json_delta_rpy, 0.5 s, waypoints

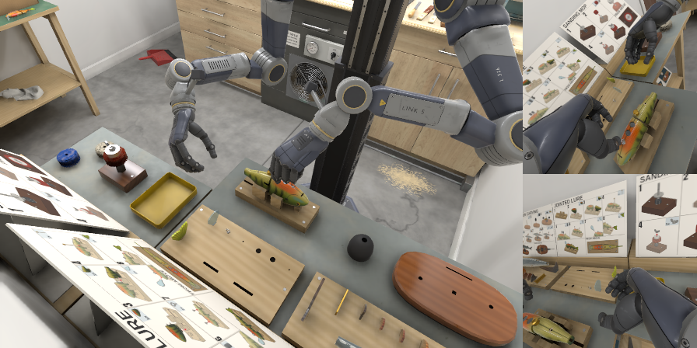R 481 -180 987, 0 74 -67, 100 0 0, 38, tips 15 20 124, 21 73 125, 4 73 125, -13 74 121, -28 76 110. L 428 27 1006, 3 -3 -100, -86 51 -4, 18, tips 15 -24 124, 15 -70 125, 6 -44 74, -10 -40 66, -21 -39 60. Base. Camera 878 237 1569, -56 -35 -75, -55 84 2

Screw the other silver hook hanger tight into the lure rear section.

{"right": {"position": {"x": 0.6, "y": -1.2, "z": -0.5}, "rotation": {"roll": 0.1, "pitch": 0.0, "yaw": 0.0}, "thumb": {"thumb_x": 0.0, "thumb_y": -0.4, "thumb_z": 0.0}, "middle": {"middle_x": -0.3, "middle_y": 0.0, "middle_z": 0.1}, "ring": {"ring_x": 0.1, "ring_y": -0.8, "ring_z": -0.1}, "little": {"little_x": 0.0, "little_y": 0.2, "little_z": 0.0}}, "left": {"position": {"x": 78.0, "y": -65.0, "z": -18.8}, "rotation": {"roll": 1.3, "pitch": 1.5, "yaw": 27.5}, "grip": 0.18, "thumb": {"thumb_x": 0.0, "thumb_y": -0.1, "thumb_z": 0.0}, "index": {"index_x": -0.3, "index_y": 0.1, "index_z": 0.0}, "middle": {"middle_x": -0.1, "middle_y": -0.1, "middle_z": 0.2}, "ring": {"ring_x": 0.0, "ring_y": 0.0, "ring_z": 0.2}, "little": {"little_x": -0.5, "little_y": -0.1, "little_z": -0.6}}, "base": {"forward": -0.2, "left": -0.2, "turn_left": 0.0}}
